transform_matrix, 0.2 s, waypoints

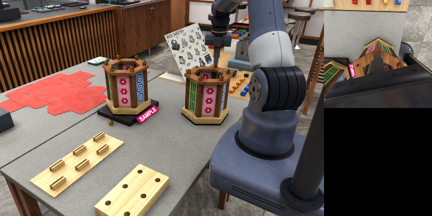R 379 -406 239, 1 -1 -100, -95 -31 0, 0. Base. Camera -20 666 628, 47 -73 -49, -84 -54 -1
matrix: 0.307 -0.952 0.010 0.379 -0.952 -0.307 -0.015 -0.406 0.017 -0.005 -1.000 0.239; gripper: 0.000
base: 0.000 0.000 0.000

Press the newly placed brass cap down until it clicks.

matrix: 0.307 -0.952 -0.002 0.383 -0.952 -0.307 0.001 -0.395 -0.002 0.002 -1.000 0.259
